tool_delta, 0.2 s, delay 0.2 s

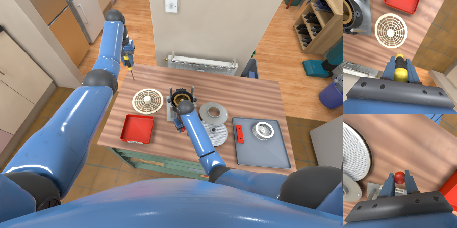R 63 812 357, 0 100 0, -89 0 -45, 28. L -227 583 637, 0 100 0, -100 0 0, 27. Base. Head -1 61. Camera 873, 0 87 49, 100 0 0

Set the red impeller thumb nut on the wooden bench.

R504503549500500508472 L500500500500500500474 B500500500
